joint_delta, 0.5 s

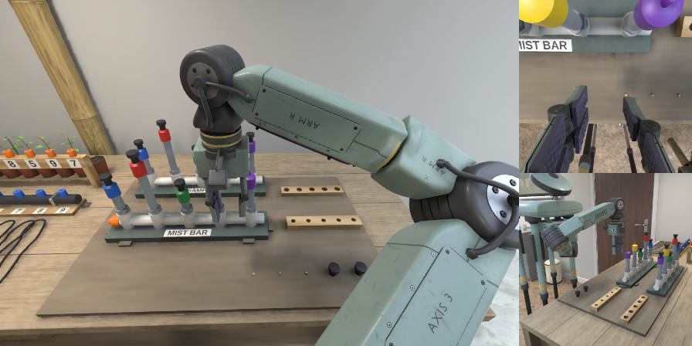R joints 56 110 -55 119 -55 107 -107, 553 61 178, 1 1 -100, 3 -100 -1, 39. Torso joints 597. Base. Head 0 35. Camera 244 0 483, 81 0 -58, 0 -100 0

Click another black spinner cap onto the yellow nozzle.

R775461460602470447287500 T501 B500500500 E501500
